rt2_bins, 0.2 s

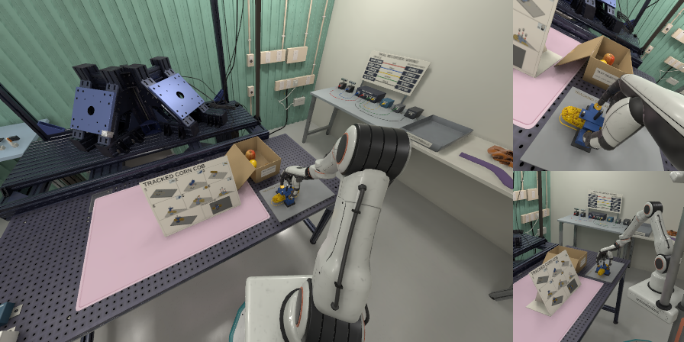R 634 -35 93, -8 18 -98, 91 41 0, 53, tips 24 16 177, 21 117 178, 9 62 105, -14 58 94, -30 55 84. Base. Camera 23 154 848, 71 -2 -70, -3 -100 0

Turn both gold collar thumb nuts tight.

0 128 128 127 129 127 173 144 128 127 127 128 129 128 128 128 128 128 128 128 128 128 128 128 128 128
